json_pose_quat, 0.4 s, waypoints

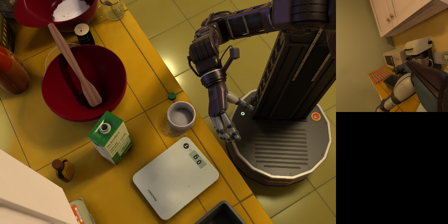R 346 -320 266, 45 76 -47, 89 -39 21, 81, tips 13 -10 103, 18 89 104, 3 90 105, -11 90 102, -24 88 86. Camera 684 -440 1105, -39 -7 -92, -7 100 -5
{"arm": {"position": [0.346, -0.320, 0.266], "rotation": [0.200, -0.687, -0.513, -0.474], "gripper": 0.081, "thumb": [0.013, -0.010, 0.103], "index": [0.018, 0.089, 0.104], "middle": [0.003, 0.090, 0.105], "ring": [-0.011, 0.090, 0.102], "little": [-0.024, 0.088, 0.086]}}

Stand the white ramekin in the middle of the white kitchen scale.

{"arm": {"position": [0.235, -0.402, 0.191], "rotation": [0.095, -0.791, -0.406, -0.447]}}
